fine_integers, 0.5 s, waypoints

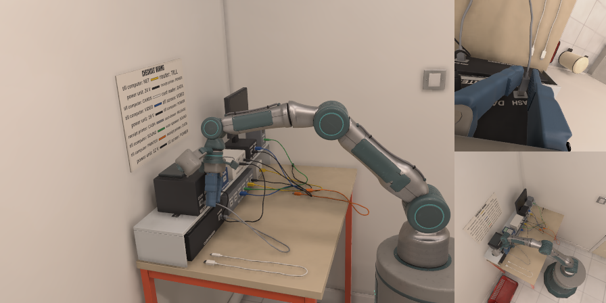R 667 245 990, -2 30 -95, -11 95 30, 14. Base. Camera -30 1352 1594, 46 -83 -31, -88 -46 -8
66713,24468,99041,1740,-30941,-4701,1407,0,0,0

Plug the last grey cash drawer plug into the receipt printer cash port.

67308,24634,98782,1732,-30967,-4728,44,-2,-5,-1
